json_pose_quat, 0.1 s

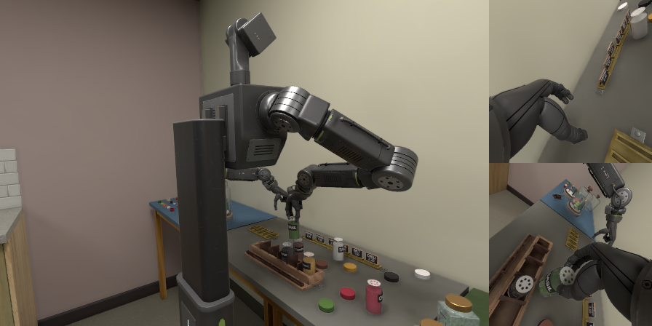R 287 11 1008, -1 -1 -100, 24 97 -2, 30, tips 13 15 105, 21 59 105, 5 58 105, -8 34 52, -15 28 52. L 464 269 957, 0 0 -100, -86 51 0, 59, tips 13 -4 104, 20 -75 105, 5 -75 105, -8 -34 55, -18 -32 50. Base. Camera -426 -726 1341, 55 83 -11, 83 -56 -3
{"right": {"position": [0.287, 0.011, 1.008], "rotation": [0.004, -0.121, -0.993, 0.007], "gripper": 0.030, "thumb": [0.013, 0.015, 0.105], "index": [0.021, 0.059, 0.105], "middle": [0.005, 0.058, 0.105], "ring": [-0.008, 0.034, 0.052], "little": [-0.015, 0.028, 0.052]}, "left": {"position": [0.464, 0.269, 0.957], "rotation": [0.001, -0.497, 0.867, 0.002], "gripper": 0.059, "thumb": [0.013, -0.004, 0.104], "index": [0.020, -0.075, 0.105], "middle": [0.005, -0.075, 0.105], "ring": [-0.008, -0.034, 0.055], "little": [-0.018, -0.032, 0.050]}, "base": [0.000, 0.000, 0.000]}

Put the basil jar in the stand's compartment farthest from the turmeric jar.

{"right": {"position": [0.265, 0.088, 1.024], "rotation": [0.000, -0.237, -0.971, 0.000], "gripper": 0.016, "thumb": [0.015, 0.040, 0.098], "index": [0.018, 0.046, 0.103], "middle": [0.004, 0.046, 0.101], "ring": [-0.008, 0.034, 0.051], "little": [-0.015, 0.029, 0.051]}, "left": {"position": [0.464, 0.270, 0.957], "index": [0.020, -0.074, 0.105], "middle": [0.005, -0.076, 0.105], "little": [-0.017, -0.033, 0.050]}}
